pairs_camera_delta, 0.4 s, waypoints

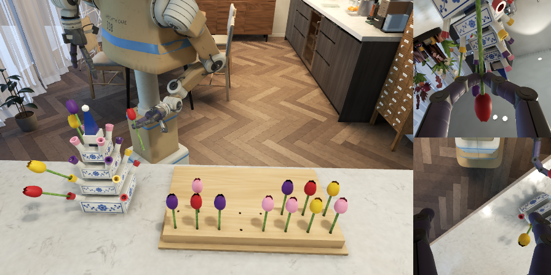R -440 -244 1004, 0 82 58, 73 39 -56, 126, tips 0 -74 146, 0 74 147. L -256 -42 1034, -46 43 -78, 83 -11 -55, 1, tips 0 9 146, 0 -9 147. Base. Camera 714, 0 -82 -57

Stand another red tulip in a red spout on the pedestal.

R: position x=+0 y=+0 z=+0 rotation rx=+0.0 ry=+0.0 rz=+0.1 | L: position x=-156 y=+11 z=-22 rotation rx=-1.8 ry=+27.9 rz=-6.1 grip=-1 thumb thumb_x=+0 thumb_y=-6 thumb_z=-3 index index_x=+0 index_y=+10 index_z=-4 | base forward=+0 left=+0 turn_left=+0.0
